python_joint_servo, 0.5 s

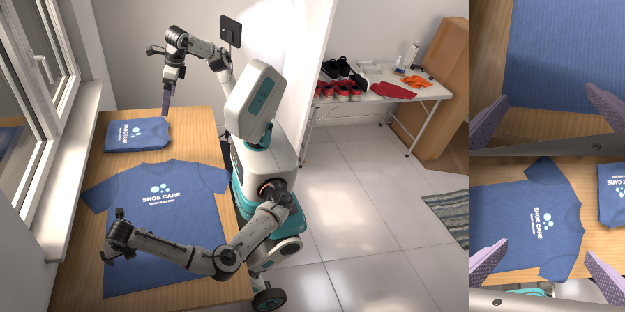R joints 161 18 -115 63 -42 115 -124, 385 -162 1277, 20 -5 -98, -26 -97 0, 128. L joints 96 43 -78 66 104 -97 -48, 570 255 952, 4 -32 -95, -97 -24 5, 128. Torso joints 254. Base. Camera 402 874 1951, -20 -71 -68, -97 23 5
right.servo_j([2.803, 0.321, -2.005, 1.099, -0.728, 2.013, -2.156])
right.gripper.move(0.128)
left.servo_j([1.680, 0.742, -1.354, 1.155, 1.814, -1.693, -0.840])
left.gripper.move(0.128)
torso.move(0.254)
base.move(0.000, 0.000, 0.000)

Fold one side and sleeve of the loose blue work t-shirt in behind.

right.servo_j([2.803, 0.324, -2.005, 1.108, -0.727, 2.008, -2.152])
left.servo_j([1.785, 0.644, -1.595, 1.104, 1.761, -1.693, -1.012])
torso.move(0.257)
